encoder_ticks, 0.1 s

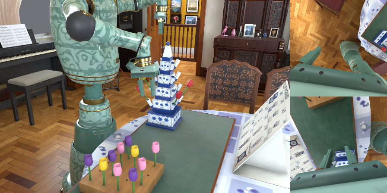R joints 70 67 -94 127 85 -91 18, 355 -300 225, 14 -7 -99, -95 27 -16, 39. L joints 98 76 -83 125 -125 122 -172, 347 340 422, 0 0 -100, 1 -100 0, 110. Torso joints 441. Base. Camera 490 -1264 568, -14 93 -34, 99 15 1
2845,2813,983,3491,3015,1015,2252,39,3158,2917,1106,3475,630,3441,89,110,441,0,0,2048

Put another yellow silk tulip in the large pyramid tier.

2846,2814,983,3494,3015,1014,2254,39,3158,2920,1106,3477,630,3441,89,110,441,18,-9,2047
